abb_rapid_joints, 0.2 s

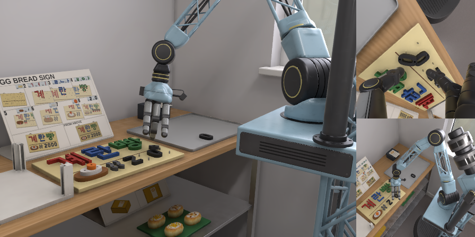R joints 38 37 51 126 -31 31 -98, 566 93 94, -1 21 -98, -66 74 16, 54, tips 0 -40 176, 30 124 158, 0 37 178, -30 124 158. Torso joints 531. Camera -266 1140 490, 55 -80 -25, -82 -58 3
MoveAbsJ [38.3,36.7,51.0,126.4,-30.9,31.2,-98.0], vmax, fine, tool0;
g_MoveTo 53.8;
Set_thumb [0.0,-40.3,175.7];
Set_index [30.3,123.9,157.7];
Set_middle [0.0,36.8,177.8];
Set_ring [-30.3,124.1,157.6];
Set_torso [530.8];

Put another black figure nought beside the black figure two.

MoveAbsJ [34.4,33.5,45.5,127.7,-26.5,27.1,-84.3], vmax, fine, tool0;
g_MoveTo 46.4;
Set_thumb [0.0,-35.3,175.7];
Set_index [30.3,124.2,156.4];
Set_middle [0.0,32.8,177.8];
Set_ring [-30.3,124.0,156.6];
